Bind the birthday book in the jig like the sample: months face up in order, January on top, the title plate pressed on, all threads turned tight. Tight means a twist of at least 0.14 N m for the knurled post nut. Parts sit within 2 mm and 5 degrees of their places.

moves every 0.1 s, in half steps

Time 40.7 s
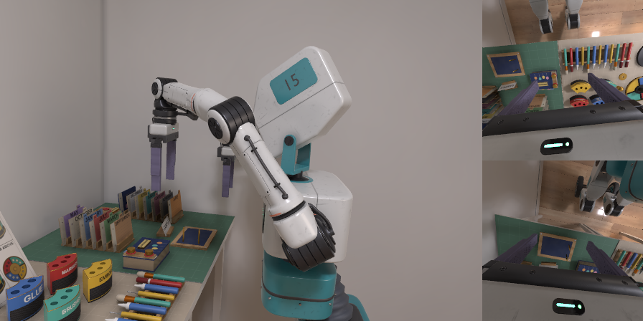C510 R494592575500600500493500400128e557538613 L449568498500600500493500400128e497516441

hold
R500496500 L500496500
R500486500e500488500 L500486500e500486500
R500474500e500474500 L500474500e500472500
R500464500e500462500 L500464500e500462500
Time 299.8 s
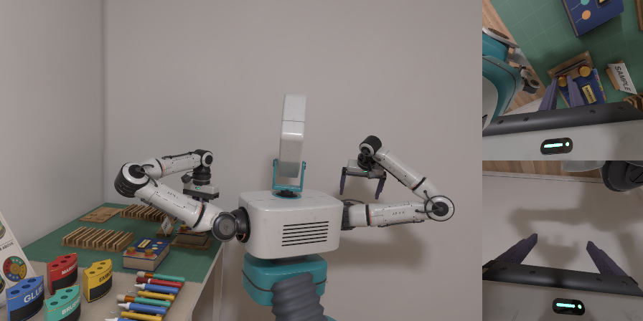C510 R629594603513582555403500523128e673584537 L470627565500600500415500553024e424569506

L500500500502604499500
L500500500500604500500e491514512
L500500500500604500500
L498500501499604498500
L498500501499604498500
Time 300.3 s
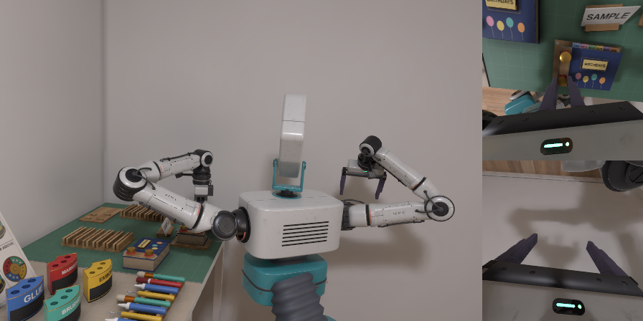C510 R629594603512582555403500523128e673584537 L470627565500600499488501599024e422572508

L501500502502604499500e492516509
L501500502502604499500
L500500500500604500500
L500500500502604499500
L500500500500604497500e493516508
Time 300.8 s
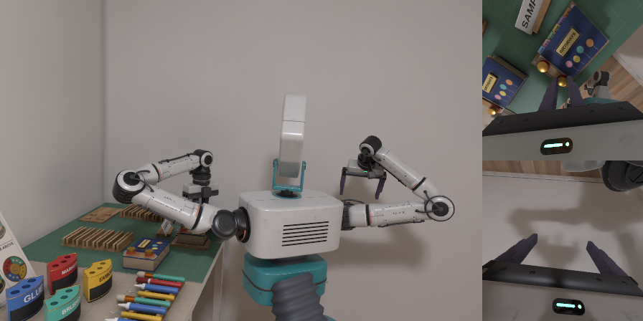C510 R629594603512582555403500523128e673584537 L470627565500600500583500556024e421575510

L500500500500604500510
L500500500500604500507
L501500502502596499500
L501500502500560497500
hold
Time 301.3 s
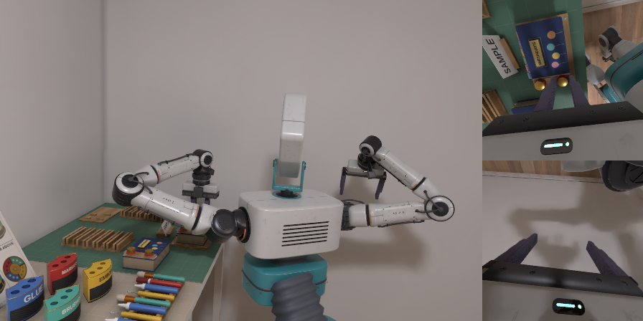C510 R629594603512582555403500523128e673584537 L470627565501600500599499483031e420578512

hold
L499500498500500500500
hold
L500500500
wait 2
L500500500500454500500e500502503
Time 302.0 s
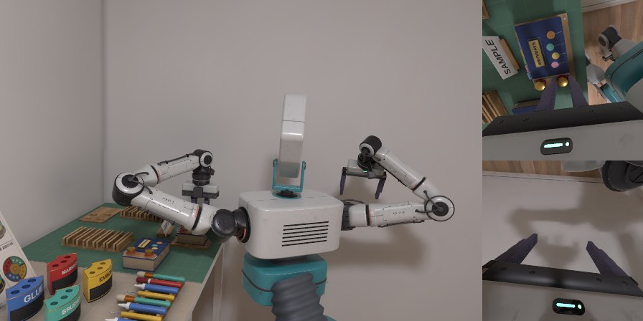C510 R629594603513582555403500523128e673584537 L470627565501600500598499483031e420578512

L500500500498408501500
L500500500498392501500
L500500500501392502500
L500500500501392502500e504492492
L500500500500392500500
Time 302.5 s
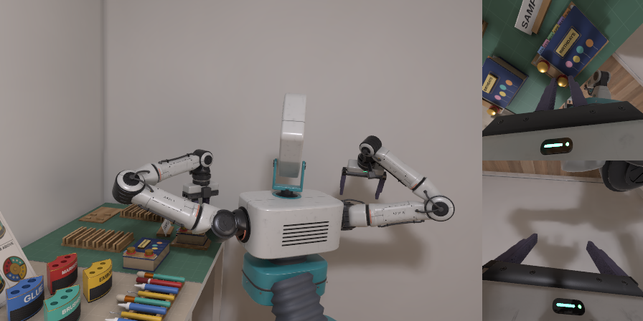C510 R629594603513582555403500523128e673584537 L470627565500600500570500571031e421575510

L500500500500390500500
L500498500498390501500
L500498500498392501500e506488495
L500500500500392500500
L500500500500392500500
